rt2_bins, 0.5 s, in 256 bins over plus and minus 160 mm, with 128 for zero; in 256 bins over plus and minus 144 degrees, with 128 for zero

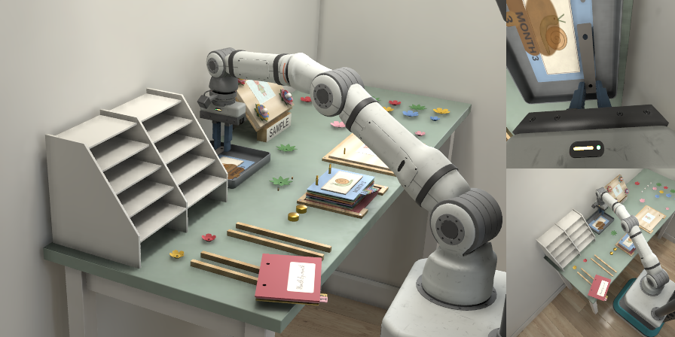R 740 -262 27, 0 0 -100, 100 -3 0, 19. Base. Camera -148 1552 823, 37 -84 -39, -91 -41 3

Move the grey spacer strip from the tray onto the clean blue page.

0 100 154 169 128 128 128 255 128 128 128
